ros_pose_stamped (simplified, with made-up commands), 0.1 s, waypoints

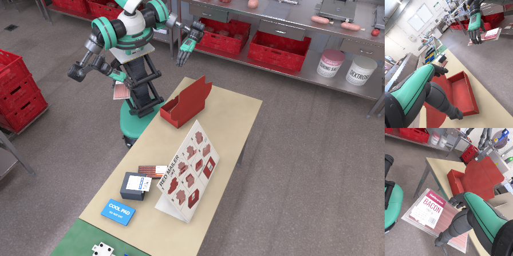R 360 -279 985, 0 -1 -100, 50 87 -1, 96, tips 16 -15 122, 20 96 125, 4 96 125, -13 96 122, -28 90 109. L 502 83 1096, 6 -20 -98, -32 92 -21, 96, tips 15 16 121, 21 -108 123, 4 -110 124, -12 -111 119, -28 -108 100. Base. Camera 1634 -743 2119, -50 40 -77, 62 79 1
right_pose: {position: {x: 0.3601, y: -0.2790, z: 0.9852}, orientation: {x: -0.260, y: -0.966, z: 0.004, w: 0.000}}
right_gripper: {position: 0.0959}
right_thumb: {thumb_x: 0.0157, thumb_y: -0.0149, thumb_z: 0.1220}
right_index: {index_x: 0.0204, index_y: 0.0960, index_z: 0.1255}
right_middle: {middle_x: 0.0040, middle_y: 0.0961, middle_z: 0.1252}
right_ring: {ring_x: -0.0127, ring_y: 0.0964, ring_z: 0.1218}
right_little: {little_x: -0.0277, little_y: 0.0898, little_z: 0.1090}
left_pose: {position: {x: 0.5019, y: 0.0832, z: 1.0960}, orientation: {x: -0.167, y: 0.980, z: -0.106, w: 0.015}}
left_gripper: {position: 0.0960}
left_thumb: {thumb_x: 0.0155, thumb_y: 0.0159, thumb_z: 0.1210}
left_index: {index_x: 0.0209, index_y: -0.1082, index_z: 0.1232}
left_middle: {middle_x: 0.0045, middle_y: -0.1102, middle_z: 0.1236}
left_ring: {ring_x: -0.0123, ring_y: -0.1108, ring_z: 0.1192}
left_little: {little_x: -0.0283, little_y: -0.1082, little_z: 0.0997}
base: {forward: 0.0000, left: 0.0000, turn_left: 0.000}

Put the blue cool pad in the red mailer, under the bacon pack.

right_pose: {position: {x: 0.3608, y: -0.2793, z: 0.9848}, orientation: {x: -0.257, y: -0.966, z: 0.003, w: 0.003}}
right_gripper: {position: 0.0807}
right_thumb: {thumb_x: 0.0148, thumb_y: 0.0155, thumb_z: 0.1280}
right_index: {index_x: 0.0203, index_y: 0.0781, index_z: 0.1271}
right_middle: {middle_x: 0.0041, middle_y: 0.0838, middle_z: 0.1251}
right_ring: {ring_x: -0.0125, ring_y: 0.0941, ring_z: 0.1220}
right_little: {little_x: -0.0277, little_y: 0.0897, little_z: 0.1094}
left_pose: {position: {x: 0.5037, y: 0.0823, z: 1.0949}, orientation: {x: -0.173, y: 0.979, z: -0.106, w: 0.015}}
left_thumb: {thumb_x: 0.0155, thumb_y: 0.0150, thumb_z: 0.1210}
left_index: {index_x: 0.0212, index_y: -0.1088, index_z: 0.1223}
left_middle: {middle_x: 0.0045, middle_y: -0.1104, middle_z: 0.1235}
left_ring: {ring_x: -0.0122, ring_y: -0.1100, ring_z: 0.1201}
left_little: {little_x: -0.0282, little_y: -0.1073, little_z: 0.0999}
base: {forward: 0.0238, left: -0.0502, turn_left: 0.010}
